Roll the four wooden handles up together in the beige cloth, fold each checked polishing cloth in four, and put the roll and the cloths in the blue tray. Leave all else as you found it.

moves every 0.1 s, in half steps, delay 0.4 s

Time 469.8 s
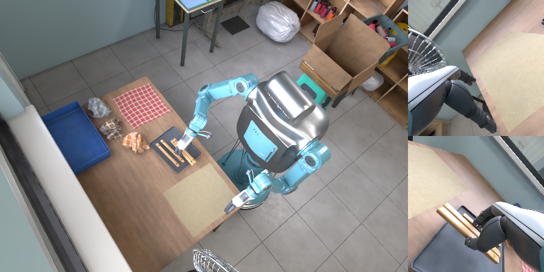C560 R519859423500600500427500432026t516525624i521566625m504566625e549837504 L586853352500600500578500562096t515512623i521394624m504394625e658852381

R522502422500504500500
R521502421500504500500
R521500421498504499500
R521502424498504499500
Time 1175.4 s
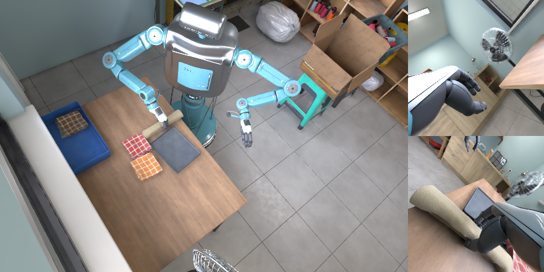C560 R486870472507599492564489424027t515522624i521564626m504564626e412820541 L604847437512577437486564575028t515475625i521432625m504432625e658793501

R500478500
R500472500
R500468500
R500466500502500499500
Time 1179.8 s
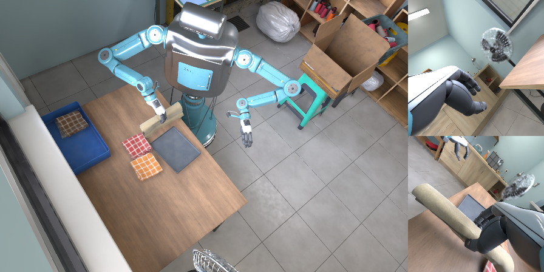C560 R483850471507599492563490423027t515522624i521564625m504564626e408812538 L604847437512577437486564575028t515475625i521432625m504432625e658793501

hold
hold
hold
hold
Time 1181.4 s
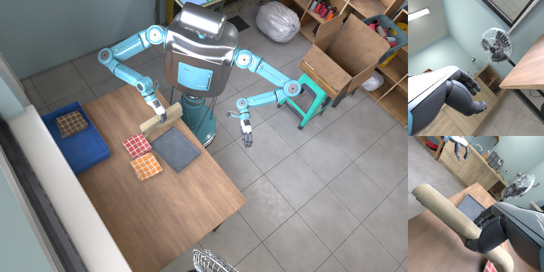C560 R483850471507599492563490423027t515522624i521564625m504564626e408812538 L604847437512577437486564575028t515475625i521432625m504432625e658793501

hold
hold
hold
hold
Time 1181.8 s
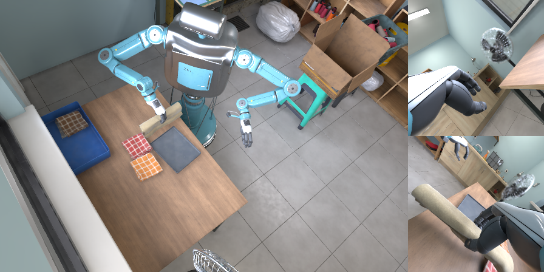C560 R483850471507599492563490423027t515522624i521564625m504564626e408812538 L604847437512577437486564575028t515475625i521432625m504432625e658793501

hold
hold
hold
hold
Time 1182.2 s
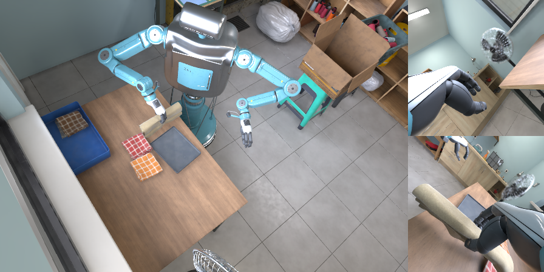C560 R483850471507599492563490423027t515522624i521564625m504564626e408812538 L604847437512577437486564575028t515475625i521432625m504432625e658793501

R490490497500504500500e492486503
R480482497497510499500
R475478496497512499500
R475478496499510498500
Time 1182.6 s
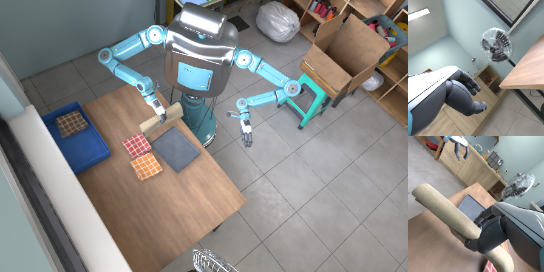C560 R483850471507599492563490423027t515522624i521564625m504564626e408812538 L604847437512577437486564575028t515475625i521432625m504432625e658793501

R475476494497510499500
R475478494497512499500
R475480494497512499500
R473482495497512499500
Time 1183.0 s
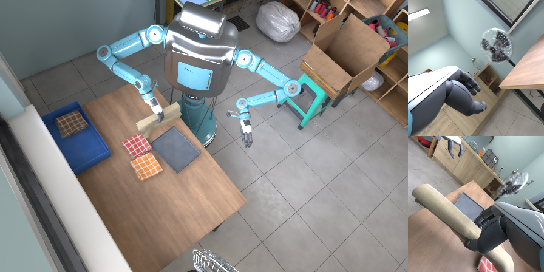C560 R479846470507599491557488419027t515522624i521564625m504564626e405808540 L604847437512577437486564575028t515475625i521432625m504432625e658793501

R471482496497512499500
R471484496497512499500
R468486494497514499500
R466488493497516499500
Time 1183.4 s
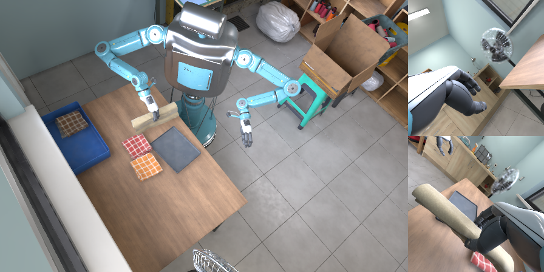C560 R472841468507599487548486414027t515522624i521564625m504564626e403804543 L604847437512577437486564575028t515475625i521432625m504432625e658793501

R466488493497516499500
R464490494498516501500
R462490495498516501500
R459490493496516499500
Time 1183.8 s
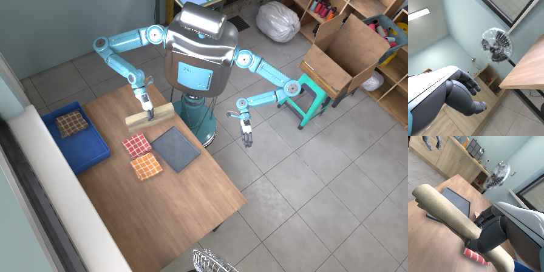C560 R466839467507599485540484410027t515522624i521564625m504564626e401800547 L604847437512577437486564575028t515475625i521432625m504432625e658793501

R459490491496518499500
R457492492497518499500
R454492491497518499500
R454492491497520499500
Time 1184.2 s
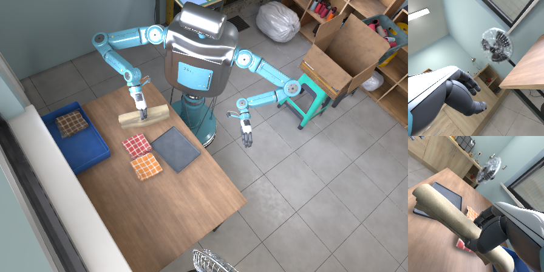C560 R458837466505598482529482406027t515522624i521564625m504564626e400796552 L604847437512577437486564575028t515475625i521432625m504432625e658793501

R452492492496520499500
R452492492496520501500
R452494490496522501500
R450494490498522501500
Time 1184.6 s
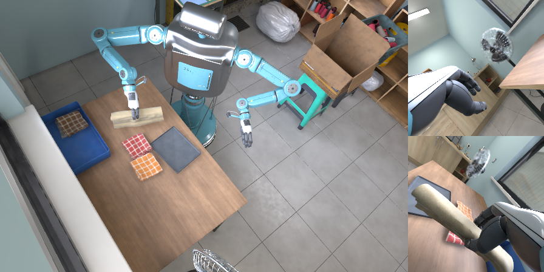C560 R448835464503598480515479403027t515522624i521564625m504564626e399792555 L604847437512577437486564575028t515475625i521432625m504432625e658793501

R450494490498522501500
R450494490496522501500
R448494491496522501500
R447494489496522501500
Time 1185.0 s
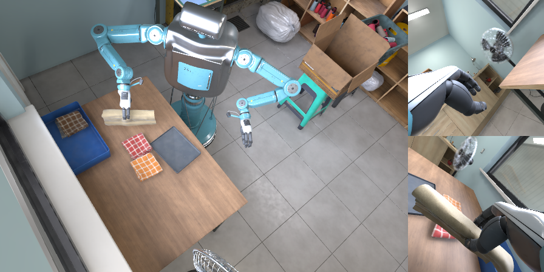C560 R437834462500597477500477403027t515522624i521564625m504564626e398789558 L604847437512577437486564575028t515475625i521432625m504432625e658793501

R447494489498522501500
R447496489498522501500
R447496489496522501500
R449496488496522501500
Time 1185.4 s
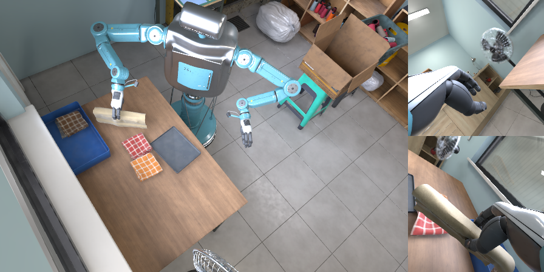C560 R426832459495597475484475405027t515522624i521564625m504564626e398788560 L604847437512577437486564575028t515475625i521432625m504432625e658793501

R451496488496522501500
R450498486496522501500
R448498487496522501500
R450498486498520501500
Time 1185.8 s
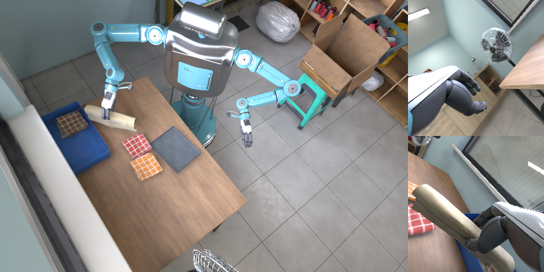C560 R415832457491596474469473409027t515522624i521564625m504564626e398788559 L604847437512577437486564575028t515475625i521432625m504432625e658793501

R450498486498518501500
R450500486499518503500
R452502485497518503500e502510482
R452500485496518501500
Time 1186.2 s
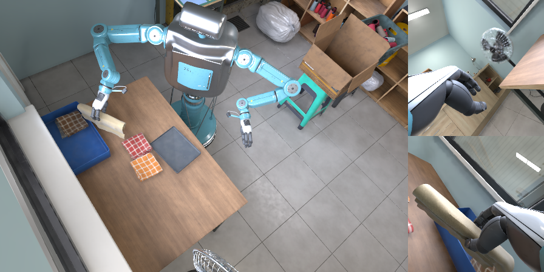C560 R403831454486596474455471416027t515522624i521564625m504564626e398790557 L604847437512577437486564575028t515475625i521432625m504432625e658793501

R454500485498518501500
R456500484499516503500
R459500485499516503500
R460500484499516503500
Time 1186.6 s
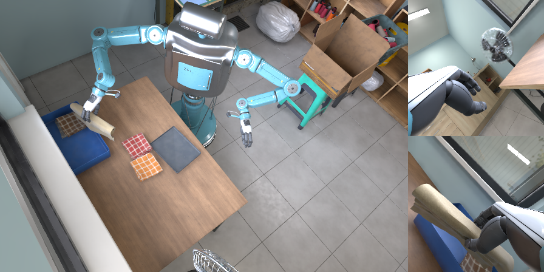C560 R393832451482595474445469423027t515522624i521564625m504564626e399793554 L604847437512577437486564575028t515475625i521432625m504432625e658793501

R462500484498514501500
R465500485496514501500
R467500486497512503500
R469502485499510503500
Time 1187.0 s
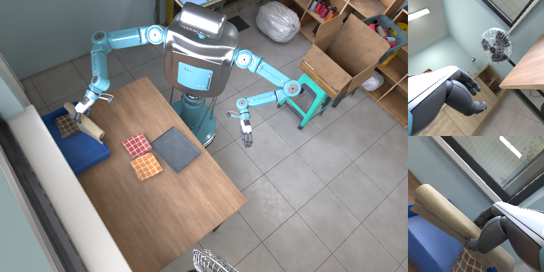C560 R383832447478595476436468430027t515522624i521564625m504564626e400797549 L604847437512577437486564575028t515475625i521432625m504432625e658793501

R471502483499508503500
R473506484499506503500
R474510486499506503500
R474512486496506501500
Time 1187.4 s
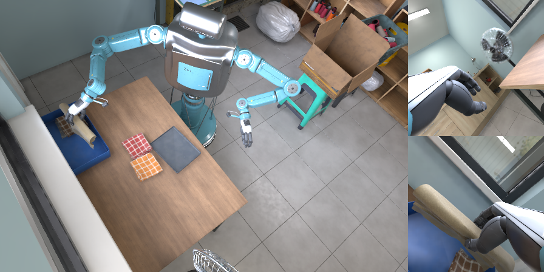C560 R376832444475594477430466437027t515522624i521564625m504564626e401800545 L604847437512577437486564575028t515475625i521432625m504432625e658793501

R478514485496504501500
R478516487499504503500
R478516487499504503500
R480516486499504503500
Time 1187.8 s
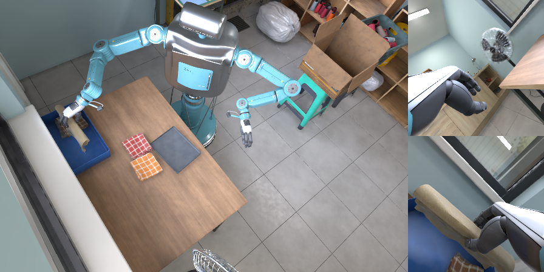C560 R370834441473593477428464440027t515522624i521564625m504564626e403802540 L604847437512577437486564575028t515475625i521432625m504432625e658793501

R488510491
hold
R500498500
hold
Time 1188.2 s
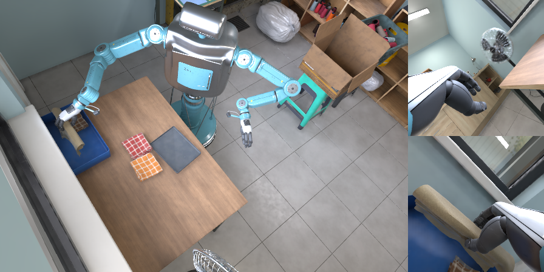C560 R365838438471593477427463443027t515522624i521564625m504564626e405804536 L604847437512577437486564575028t515475625i521432625m504432625e658793501

hold
hold
hold
hold
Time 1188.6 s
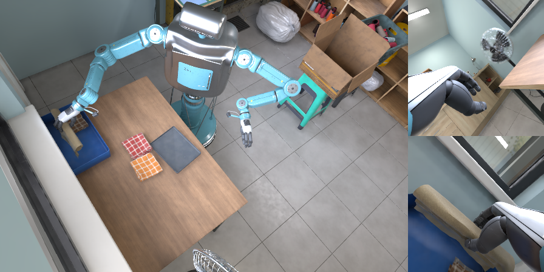C560 R364838437470593477427462443027t515522624i521564625m504564626e405805536 L604847437512577437486564575028t515475625i521432625m504432625e658793501

hold
hold
hold
hold
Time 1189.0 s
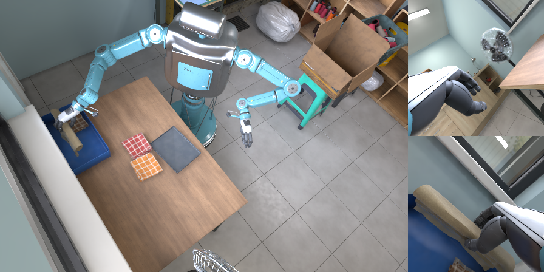C560 R364838437470593477427462443027t515522624i521564625m504564626e405805536 L604847437512577437486564575028t515475625i521432625m504432625e658793501

hold
hold
hold
hold
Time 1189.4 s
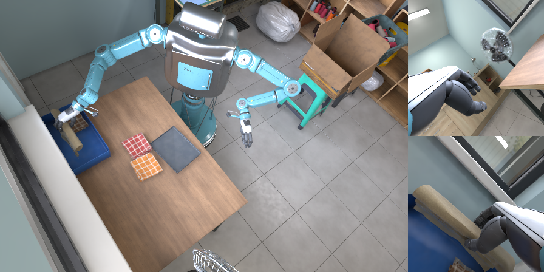C560 R364838437470593477427462443027t515522624i521564625m504564626e405805536 L604847437512577437486564575028t515475625i521432625m504432625e658793501

hold
hold
hold
hold
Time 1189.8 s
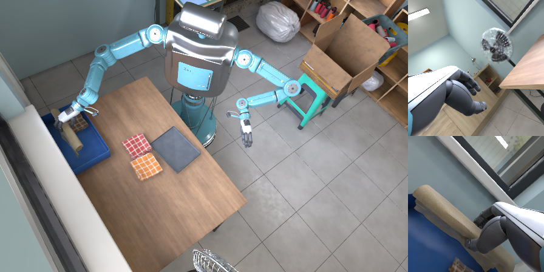C560 R364838437470593477427462443027t515522624i521564625m504564626e405805536 L604847437512577437486564575028t515475625i521432625m504432625e658793501

hold
hold
hold
hold
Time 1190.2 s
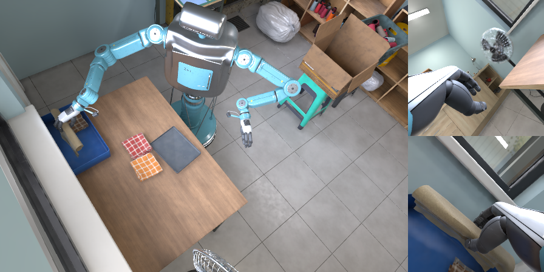C560 R364838437470593477427462443027t515522624i521564625m504564626e405805536 L604847437512577437486564575028t515475625i521432625m504432625e658793501

hold
hold
hold
hold
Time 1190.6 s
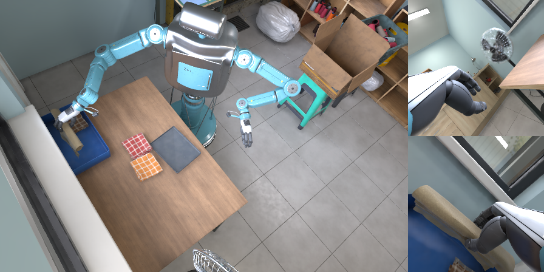C560 R364838437470593477427462443027t515522624i521564625m504564626e405805536 L604847437512577437486564575028t515475625i521432625m504432625e658793501

hold
hold
hold
hold
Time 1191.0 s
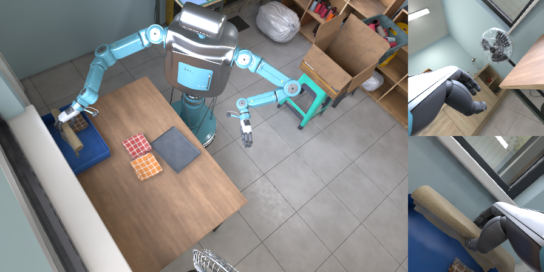C560 R364838437470593477427462443027t515522624i521564625m504564626e405805536 L604847437512577437486564575028t515475625i521432625m504432625e658793501

hold
hold
hold
hold
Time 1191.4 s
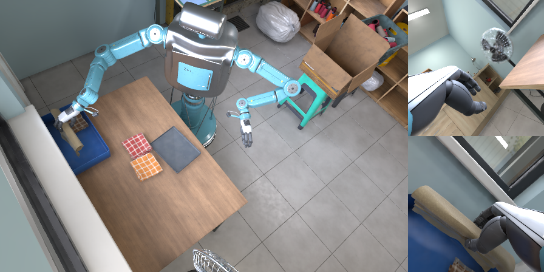C560 R364838437470593477427462443027t515522624i521564625m504564626e405805536 L604847437512577437486564575028t515475625i521432625m504432625e658793501

hold
hold
hold
hold
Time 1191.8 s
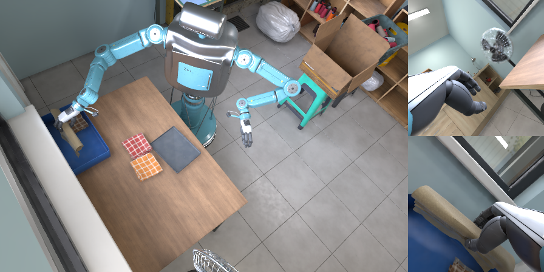C560 R364838437470593477427462443027t515522624i521564625m504564626e405805536 L604847437512577437486564575028t515475625i521432625m504432625e658793501

hold
hold
hold
hold
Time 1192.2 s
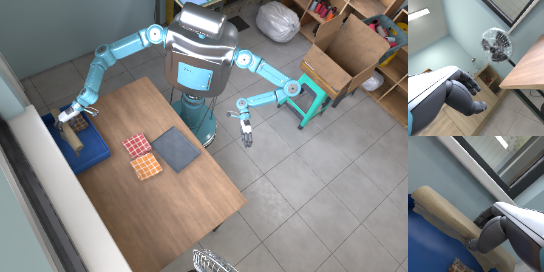C560 R364838437470593477427462443027t515522624i521564625m504564626e405805536 L604847437512577437486564575028t515475625i521432625m504432625e658793501

hold
hold
hold
hold
hold
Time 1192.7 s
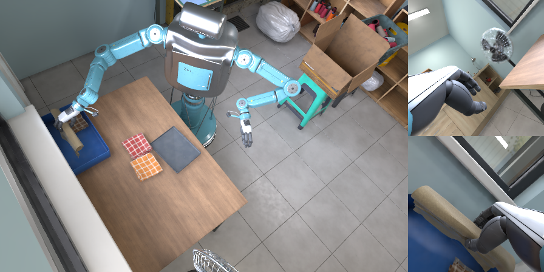C560 R364838437470593477427462443027t515522624i521564625m504564626e405805536 L604847437512577437486564575028t515475625i521432625m504432625e658793501

hold
hold
hold
hold
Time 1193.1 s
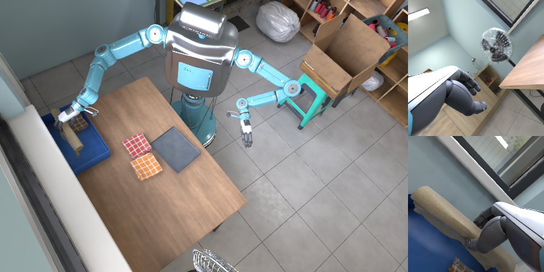C560 R364838437470593477427462443027t515522624i521564625m504564626e405805536 L604847437512577437486564575028t515475625i521432625m504432625e658793501

hold
hold
hold
hold
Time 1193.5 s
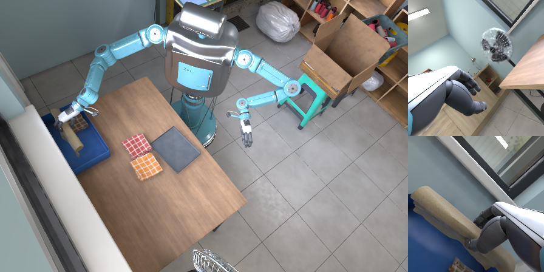C560 R364838437470593477427462443027t515522624i521564625m504564626e405805536 L604847437512577437486564575028t515475625i521432625m504432625e658793501

hold
hold
hold
hold
hold
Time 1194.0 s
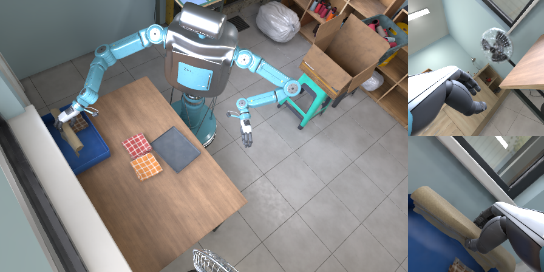C560 R364838437470593477427462443027t515522624i521564625m504564626e405805536 L604847437512577437486564575028t515475625i521432625m504432625e658793501

hold
hold
hold
hold
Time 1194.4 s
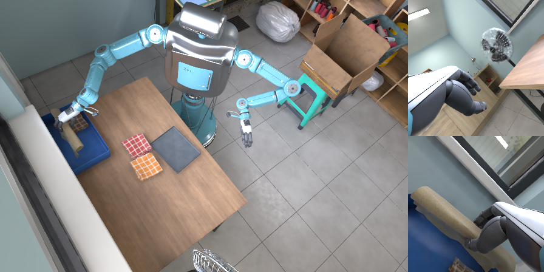C560 R364838437470593477427462443027t515522624i521564625m504564626e405805536 L604847437512577437486564575028t515475625i521432625m504432625e658793501

hold
hold
hold
hold
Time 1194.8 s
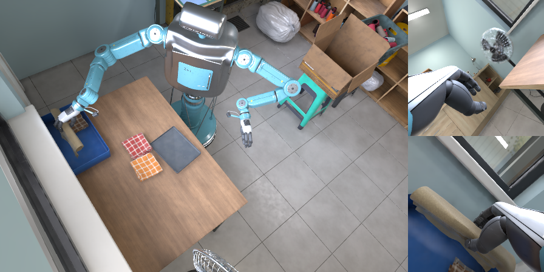C560 R364838437470593477427462443027t515522624i521564625m504564626e405805536 L604847437512577437486564575028t515475625i521432625m504432625e658793501

hold
hold
hold
hold
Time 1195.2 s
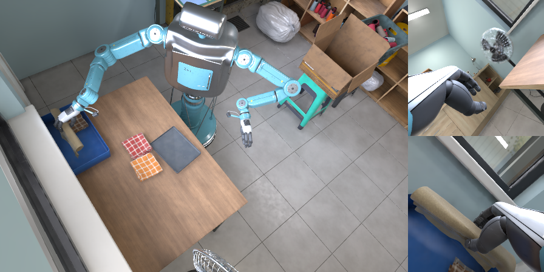C560 R364838437470593477427462443027t515522624i521564625m504564626e405805536 L604847437512577437486564575028t515475625i521432625m504432625e658793501

hold
hold
hold
R506502504
R509504507499500498500
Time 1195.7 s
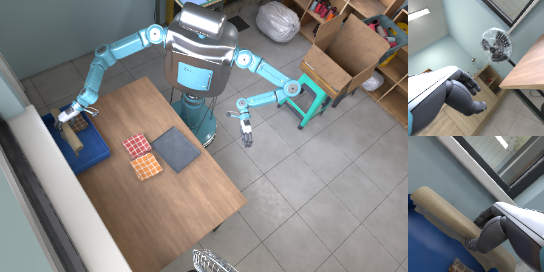C560 R364838437470593477427462443027t515522624i521564625m504564626e405805536 L604847437512577437486564575028t515475625i521432625m504432625e658793501

R510504509
R510506509501500497500
R510508509
R509508507
R506510504
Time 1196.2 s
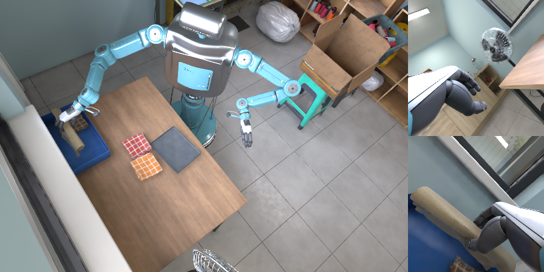C560 R366839439471593477427463443027t515522624i521564625m504564626e405805537 L604847437512577437486564575028t515475625i521432625m504432625e658793501

R503512501501500497500
R502516499
R502516499
R500518500502500499500
